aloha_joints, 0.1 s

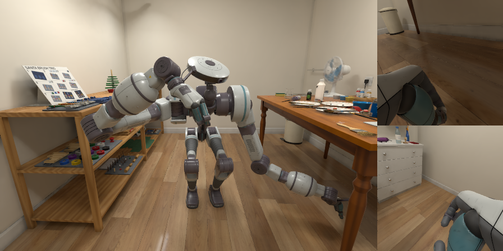R joints 126 50 -45 126 83 -88 64, 691 -90 832, -10 36 -93, 97 25 -1, 19, tips 24 30 133, 25 85 135, 9 54 92. L joints 41 18 54 67 -26 -63 111, 314 905 57, 20 32 -93, 84 -55 -1, 0, tips 21 -47 153, 25 -68 154, 9 -54 84. Torso joints 20. Base. Camera 1372 -173 1020, -96 4 -27, 5 100 -2
[0.721, 0.316, 0.950, 1.164, -0.458, -1.099, 1.933, 0.00, 0.021, -0.047, 0.153, 0.025, -0.068, 0.154, 0.009, -0.054, 0.084, 2.192, 0.879, -0.778, 2.196, 1.450, -1.534, 1.111, 0.16, 0.024, 0.030, 0.133, 0.025, 0.085, 0.135, 0.009, 0.054, 0.092, 0.020, 0.000, 0.000, 0.000]

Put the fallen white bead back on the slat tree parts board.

[0.717, 0.312, 0.953, 1.184, -0.453, -1.111, 1.923, 0.00, 0.023, -0.056, 0.150, 0.026, -0.058, 0.151, 0.009, -0.054, 0.081, 2.192, 0.879, -0.778, 2.197, 1.449, -1.534, 1.111, 0.16, 0.024, 0.030, 0.133, 0.025, 0.085, 0.135, 0.009, 0.054, 0.092, 0.020, 0.000, 0.000, 0.000]
